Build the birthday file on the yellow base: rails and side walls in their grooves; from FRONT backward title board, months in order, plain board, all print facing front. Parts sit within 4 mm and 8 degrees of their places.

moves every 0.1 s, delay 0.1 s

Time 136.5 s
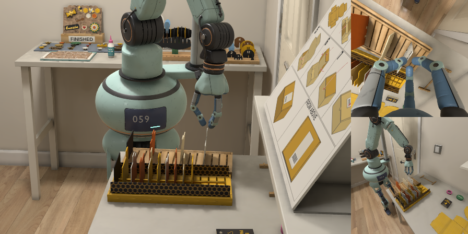C520 R527643638494600500599506491013t500485646i512507646m487507647e496518688

R500500501
hold
hold
R500506500
R499513500
R499514500
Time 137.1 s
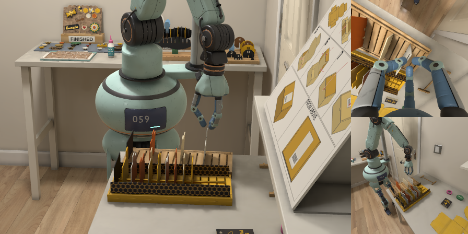C520 R527645638494600500599506491013t500485646i512507646m487507647e497518688

R499512500
R499507500499501500500
hold
hold
Rt500505500i497498500m504498500
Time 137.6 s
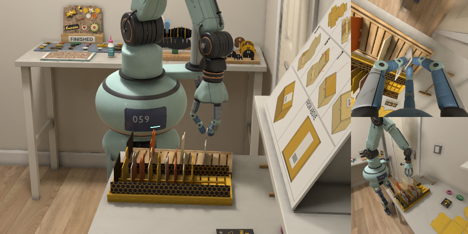C520 R527649638494600500599506490013t500485646i512507646m487507647e498520685

hold
Rt500505500i496498500m504497500
Rt500505500i496498500m505497500
Rt500499500i496498500m505497500
Rt500499500i501500500m505497500
